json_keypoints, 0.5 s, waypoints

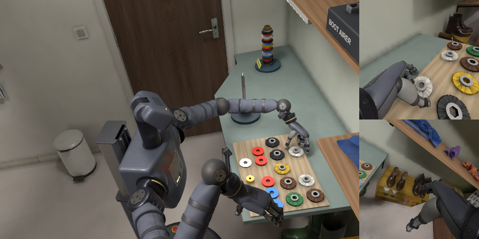R 460 -280 387, 0 0 -100, 100 0 0, 96, tips 15 -12 123, 21 106 124, 4 106 125, -13 107 122, -28 104 102. L 610 349 28, -16 -46 -87, -96 28 3, 57, tips 15 2 125, 15 -95 126, 6 -44 74, -10 -40 66, -21 -39 59. Camera 511 -873 1256, -28 73 -62, 96 21 -18
{"right": {"points": [459.9, -279.8, 506.7, 401.9, -279.8, 386.7, 517.9, -279.8, 386.6], "thumb": [15.0, -12.0, 123.1], "index": [21.1, 105.6, 124.2], "middle": [4.0, 106.3, 125.3], "ring": [-12.5, 106.7, 121.6], "little": [-28.1, 104.4, 102.2]}, "left": {"points": [629.0, 404.5, 132.7, 573.0, 360.3, 28.9, 646.5, 338.6, 26.8], "thumb": [15.2, 2.1, 124.7], "index": [15.1, -95.4, 125.7], "middle": [6.4, -43.8, 73.9], "ring": [-9.8, -40.2, 65.8], "little": [-21.5, -39.4, 59.2]}}

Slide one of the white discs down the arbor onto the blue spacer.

{"right": {"points": [459.6, -280.1, 506.8, 401.5, -280.1, 386.8, 517.5, -280.1, 386.8]}, "left": {"points": [630.4, 404.0, 126.7, 578.8, 358.4, 22.8, 643.7, 339.6, 20.8], "thumb": [15.4, -2.9, 124.8], "index": [15.2, -88.1, 125.7], "middle": [6.4, -43.7, 73.6], "ring": [-9.9, -40.1, 65.8], "little": [-21.1, -39.3, 59.3]}}
